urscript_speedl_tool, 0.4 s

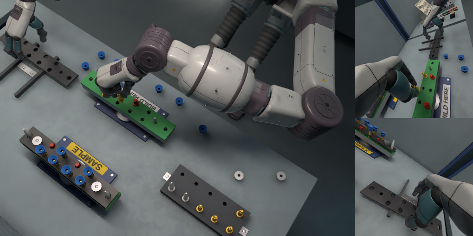R -472 980 761, 0 100 0, -59 0 -81, 71, tips 22 12 154, 30 104 155, 6 104 155. L -158 920 544, 1 100 -2, 100 -1 9, 0, tips 22 -43 153, 25 -70 155, 9 -55 79. Base. Camera 1058, 2 89 45, 100 -2 0

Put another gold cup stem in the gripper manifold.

speedl(in_tool([0.000, 0.000, 0.000, 0.00, 0.00, 0.00]), a=5) # right
rq_move(103) # right
set_thumb([0.000, 0.000, 0.000]) # right
set_index([0.000, 0.000, 0.000]) # right
set_middle([0.000, 0.000, 0.000]) # right
speedl(in_tool([0.023, -0.018, 0.023, 0.00, 0.00, 0.00]), a=5) # left
rq_move(254) # left
set_thumb([-0.002, -0.005, -0.002]) # left
set_index([0.000, 0.000, 0.000]) # left
set_middle([0.000, 0.000, 0.000]) # left
set_base([0.000, 0.000, 0.000])
